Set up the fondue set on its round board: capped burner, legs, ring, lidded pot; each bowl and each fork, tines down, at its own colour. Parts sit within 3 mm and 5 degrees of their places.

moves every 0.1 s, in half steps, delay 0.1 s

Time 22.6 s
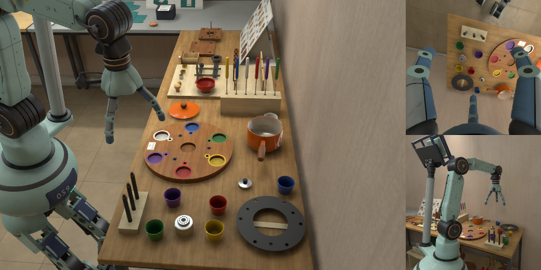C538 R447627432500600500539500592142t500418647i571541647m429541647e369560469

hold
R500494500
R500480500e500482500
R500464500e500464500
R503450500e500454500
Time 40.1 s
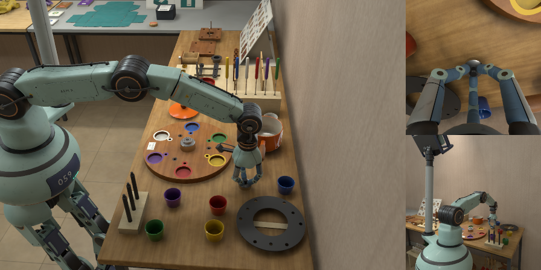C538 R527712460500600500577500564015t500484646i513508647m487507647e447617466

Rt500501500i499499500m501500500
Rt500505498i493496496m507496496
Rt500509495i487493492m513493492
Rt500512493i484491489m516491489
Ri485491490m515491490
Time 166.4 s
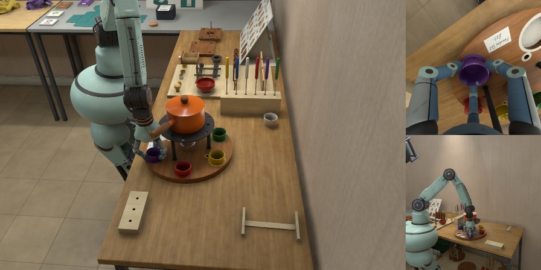C538 R447708493507600505590491542048t500468646i528516646m473516646e435568529

Rt500498500i502501500m498501500
Rt500496500i503502500m497502500
Rt500495500i505503500m495503500
Rt500495500m495503500
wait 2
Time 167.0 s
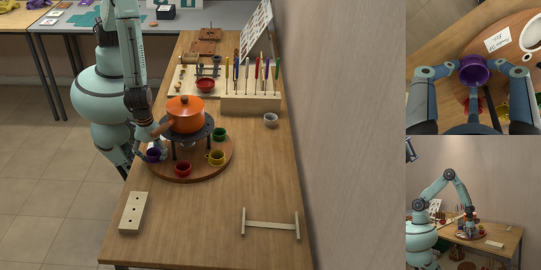C538 R447708493507600506590491542059t500462646i533519646m468519646e435569529

R500498500t500496500i503502500m496502500
R498494499i503502500
R496484499
R492472497
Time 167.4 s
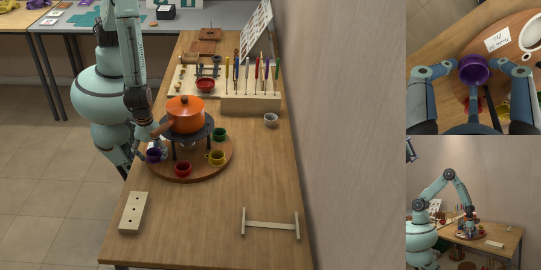C538 R447707493507600506590491542067t500458646i536520646m464521646e435568529

R483460496
R471454496500498500500
R460452511498494499500
R454452536498490499500
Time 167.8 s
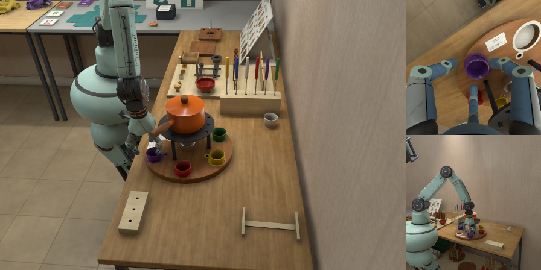C538 R442698492507600505590491543068t500458646i536521646m463521646e431563533

R455452563497486500500
R462452581497484500500
R479452591497484500500
R498450592497484500500
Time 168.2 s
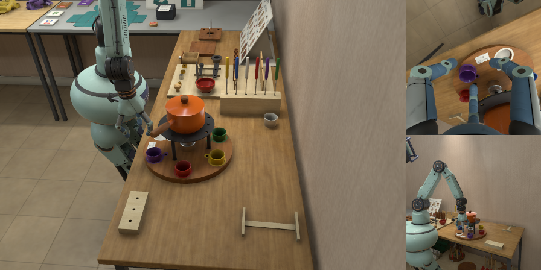C538 R433686509508600503584492554068t500458646i536521646m463521646e424549551

R520448588498482499500
R543448580500482500500
R562448571500482500500
R577452560498482499500
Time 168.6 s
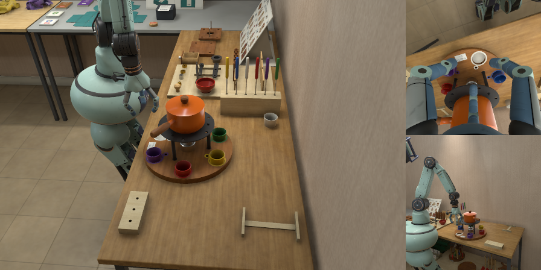C538 R439677525507600502577493563068t500458646i537521646m463521646e422543568

R587456550498484499500
R595460543500484500500
R600464535498482499500
R604466530498482499500
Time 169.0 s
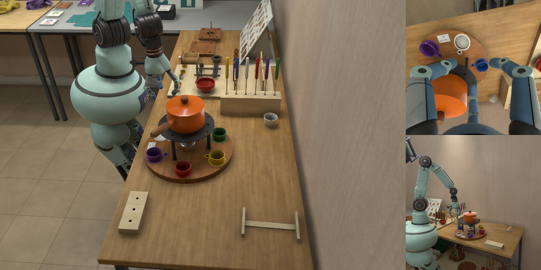C538 R458667535507600501569495573068t500458646i537521646m463521646e420540581

R603470527498484499500
R607474525498484499500
R608480521500484497500
R609482519500482497500
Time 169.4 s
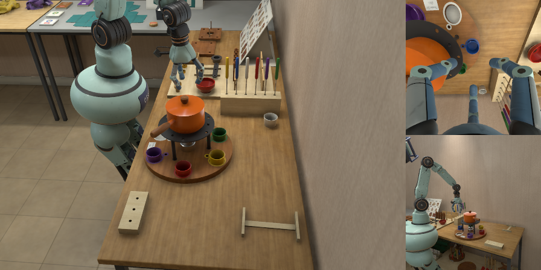C538 R480661541507600499559497581068t500458646i537521646m463521646e424541582

R609486516498482499500
R610492515497484498500
R610498512497484498500
R610502512497484498500
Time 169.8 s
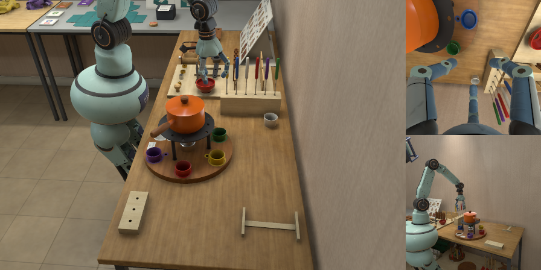C538 R503659544507600498548498588068t500458646i537521646m463521646e435544578

R608508511498484499500
R607514508498482499500
R606524507497482498500
R601532506497484498500
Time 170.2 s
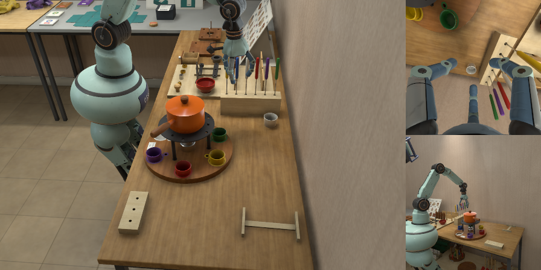C538 R527661546507600497536500593068t500458646i537521646m463521646e451552575

R600542505497484498500t500496500i503502500m497502500
R595554504497484498500
R585566502496482499500i503502500
R572578500496484499500
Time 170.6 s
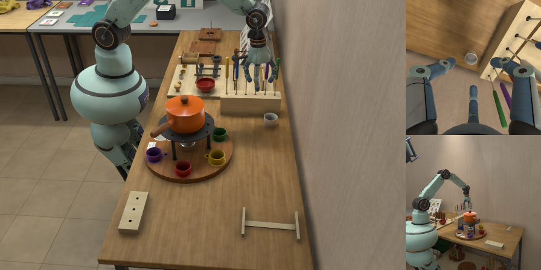C538 R550673547507600496523503597075t500454646i539522646m461523646e472570572

R557588499497484498500t500500501m499500501
R540594499497484498500
R523582499497486498500
R511562498498490499500
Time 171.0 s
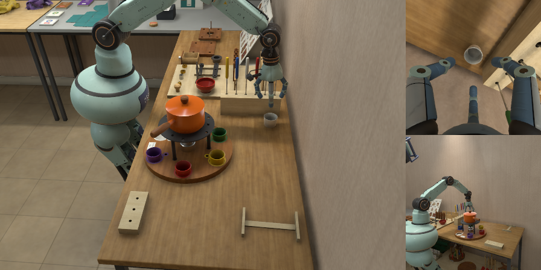C538 R559690547508600494513505599076t500454647i540523646m460523647e481582571

R504538498
R501516498498498499500
hold
hold
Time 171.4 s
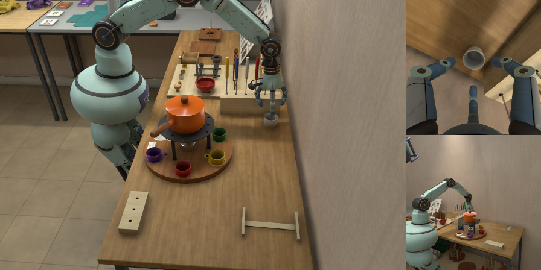C538 R560696547508599494509505599076t500454647i540523646m460523647e484588570

hold
R498516499
R498532496
R499546494
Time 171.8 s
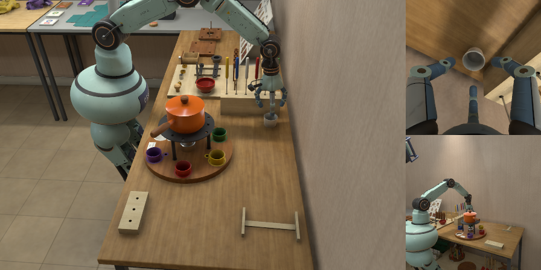C538 R560699547508599494509506599076t500454647i540523646m460523647e484588570

R501550496503502500500
R500544497
R501534498500500500500
R500518500
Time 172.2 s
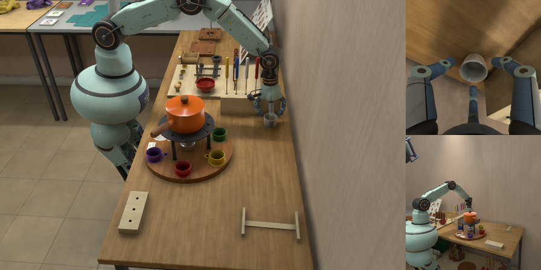C538 R560709546508600495509504599076t500454647i540523646m460523647e487596569

hold
hold
Rt500506500i495497500m505497500
Rt500512500i490494500m511494500
Rt500512499i490494500
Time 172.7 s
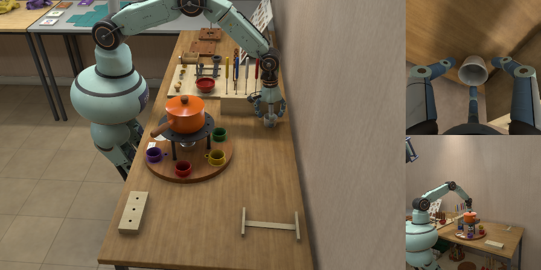C538 R560710546508600495509505599070t500457647i538522646m462522647e488596569

Rt500512499i490494500m511494499
Rt500506500i496498500m505497500
Rt500501500i496498500m502499500
Rt500505498i493496497m508495497
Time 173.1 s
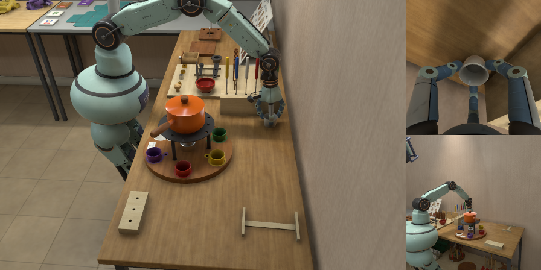C538 R560710546508600495509505599050t500468647i529517647m471517647e488596569

Rt500511496i485491495m516491494
Rt500517494i479488491m522487490
Rm521488491
hold
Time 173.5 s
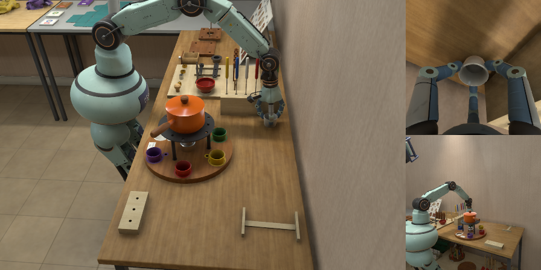C538 R560710546508600495509505599047t500469646i527516646m472516646e488596569

hold
R496486499
R488476496
R469472492
R447474489
